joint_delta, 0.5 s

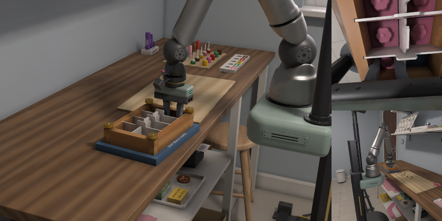R joints -31 28 6 128 -7 25 -43, 358 232 38, 0 0 -100, 100 -8 0, 30. Torso joints 503. Base. Camera -174 1616 639, 35 -87 -36, -92 -39 4

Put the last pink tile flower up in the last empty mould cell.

R514446515496511558490500
